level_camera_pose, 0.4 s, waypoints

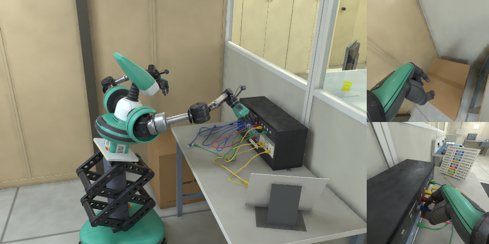R 405 823 1834, 58 81 8, 24 -7 -97, 2, tips 17 34 124, 18 56 125, 7 45 63, -10 43 56, -22 42 51. L -122 814 2322, 21 98 -8, -36 0 -93, 14, tips 15 -27 124, 15 -68 126, 6 -43 74, -10 -40 66, -21 -39 59. Base. Camera 1776, 0 41 91, 100 0 0
R601706709558581508524493403002t500500500i500500500m500500500r500500500l500500500 L469703830521598492464500407014t500500500i500500500m500500500r500500500l500500500 B500500500

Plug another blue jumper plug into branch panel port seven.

R605706710558581508518497402000t504530486i504472485l501499500 L470704831520598492464500407014
